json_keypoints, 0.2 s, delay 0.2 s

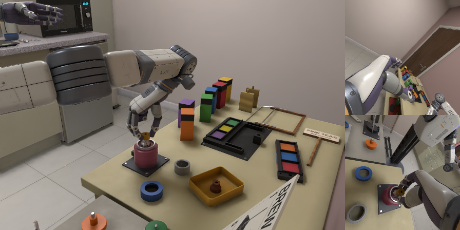R 548 -403 98, 0 0 -100, -82 57 0, 17, tips 16 30 124, 23 62 124, 6 62 124, -10 40 63, -21 39 56. L 587 48 386, 28 -94 -17, -96 -27 -6, 96, tips 15 12 123, 21 -106 124, 4 -106 125, -13 -107 122, -28 -104 102. Camera 30 -847 471, 75 51 -42, 57 -82 2
{"right": {"points": [547.6, -402.8, 218.0, 562.8, -413.5, 98.0, 532.6, -392.7, 98.0], "thumb": [15.5, 30.3, 123.6], "index": [23.3, 62.1, 124.3], "middle": [5.7, 61.8, 124.3], "ring": [-9.8, 39.9, 62.8], "little": [-20.8, 39.2, 56.5]}, "left": {"points": [553.6, 161.4, 406.4, 531.4, 32.2, 381.9, 642.8, 63.9, 389.1], "thumb": [15.0, 12.0, 123.1], "index": [21.1, -105.6, 124.2], "middle": [4.0, -106.2, 125.3], "ring": [-12.6, -106.9, 121.5], "little": [-28.2, -104.4, 102.2]}}

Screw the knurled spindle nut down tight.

{"right": {"points": [547.1, -403.0, 218.3, 548.0, -413.7, 98.3, 546.0, -392.5, 98.3], "thumb": [17.0, 45.9, 118.6], "index": [22.2, 55.3, 122.3], "middle": [5.6, 54.4, 121.3], "ring": [-9.7, 39.9, 58.9], "little": [-20.7, 39.6, 53.2]}, "left": {"points": [553.1, 161.9, 406.7, 531.0, 32.8, 382.2, 642.4, 64.5, 389.4]}}
